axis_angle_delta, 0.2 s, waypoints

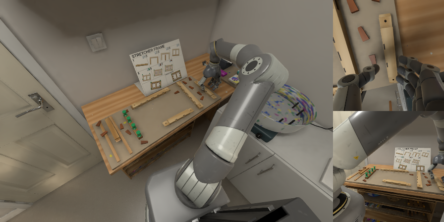R 585 -401 75, 0 -4 -100, 0 -100 4, 46, tips 0 -36 176, 30 33 178, 0 33 178, -30 33 178. Camera 11 130 692, 59 -22 -78, -35 -94 0

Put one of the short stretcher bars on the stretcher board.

position: 0.3 -0.2 -0.1; rotation: 0.00 0.00 1.00 2.5; thumb: 0.0 0.1 0.0; index: 0.0 0.0 0.0; middle: 0.0 0.0 0.0; ring: 0.0 0.0 0.0
